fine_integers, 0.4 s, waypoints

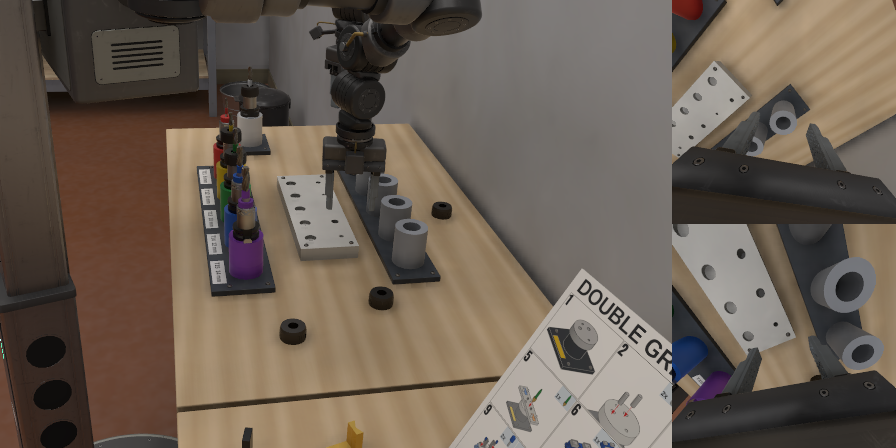R 438 -112 106, 0 0 -100, 88 -47 0, 66. L 610 218 178, 0 0 -100, 93 35 0, 66. Base. Camera -223 -1191 738, 45 76 -47, 88 -48 6
43762,-11242,10643,26871,16218,45,6649,61042,21791,17799,-17820,-25821,17,6572,0,0,0

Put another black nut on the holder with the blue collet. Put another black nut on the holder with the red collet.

43721,-11315,10614,26875,16223,51,6649,61061,21636,17873,-17819,-25820,-4,6573,2733,-300,-2299
